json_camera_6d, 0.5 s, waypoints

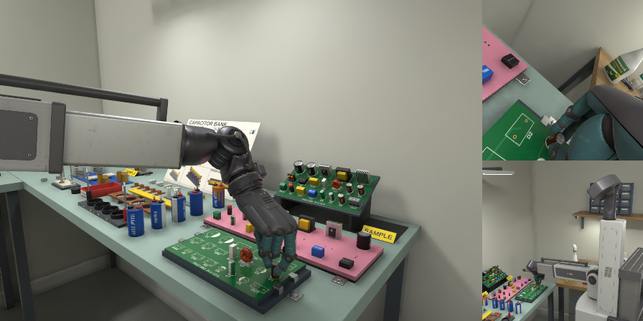R 61 186 541, -2 99 14, 74 11 -66, 10, tips 15 34 121, 24 60 122, 6 59 123, -8 29 64, -17 31 56. Base. Camera 312, 0 -98 -18
{"arm": {"position": [0.061, 0.186, 0.541], "rotation": [0.673, -0.089, 0.735, 0.740, 0.107, -0.664], "gripper": 0.010, "thumb": [0.015, 0.034, 0.121], "index": [0.024, 0.060, 0.122], "middle": [0.006, 0.059, 0.123], "ring": [-0.008, 0.029, 0.064], "little": [-0.017, 0.031, 0.056]}, "base": [0.000, 0.000, 0.000]}

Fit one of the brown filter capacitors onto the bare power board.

{"arm": {"position": [0.061, 0.186, 0.541], "rotation": [0.673, -0.088, 0.735, 0.740, 0.107, -0.664], "gripper": 0.019, "thumb": [0.015, 0.031, 0.121], "index": [0.024, 0.064, 0.122], "middle": [0.006, 0.064, 0.122], "ring": [-0.008, 0.029, 0.065], "little": [-0.016, 0.031, 0.058]}, "base": [0.000, 0.000, 0.000]}
